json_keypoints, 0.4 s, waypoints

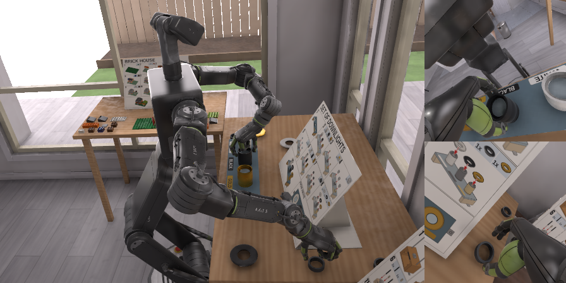R 343 -529 869, -1 0 -100, 98 -18 -1, 58, tips 15 10 124, 24 83 125, 6 83 125, -10 40 66, -21 39 60. L 266 -13 944, 0 1 -100, 100 -3 0, 62, tips 14 -9 125, 24 -87 126, 6 -84 125, -10 -40 58, -22 -41 53. Base. Camera -52 -1200 1752, 13 84 -52, 98 -21 -8
{"right": {"points": [344.2, -528.7, 989.1, 305.2, -521.8, 869.3, 381.7, -535.7, 868.8], "thumb": [15.0, 10.4, 124.5], "index": [23.6, 83.2, 125.4], "middle": [6.1, 83.0, 125.0], "ring": [-10.1, 40.3, 66.1], "little": [-21.4, 39.4, 59.8]}, "left": {"points": [265.9, -14.5, 1063.7, 307.6, -14.7, 943.8, 225.4, -12.1, 943.5], "thumb": [14.3, -8.6, 124.5], "index": [23.8, -87.4, 125.9], "middle": [5.7, -84.3, 125.4], "ring": [-9.6, -40.5, 58.3], "little": [-21.9, -40.5, 53.5]}, "base": [0.0, 0.0, 0.000]}

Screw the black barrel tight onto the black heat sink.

{"right": {"points": [344.2, -528.3, 989.2, 305.0, -521.4, 869.4, 381.8, -535.3, 868.9], "thumb": [15.1, 10.2, 124.5], "index": [23.6, 83.4, 125.4], "middle": [6.1, 83.6, 125.1], "ring": [-10.1, 40.3, 66.2], "little": [-21.1, 39.5, 59.9]}, "left": {"points": [266.7, -13.4, 1062.8, 294.3, 19.3, 943.4, 241.2, -43.4, 942.2], "thumb": [14.5, -8.5, 124.5], "index": [23.8, -85.4, 125.9], "middle": [6.7, -85.3, 125.4], "ring": [-9.5, -40.5, 62.0], "little": [-21.4, -39.8, 58.0]}, "base": [0.0, 0.1, 0.000]}
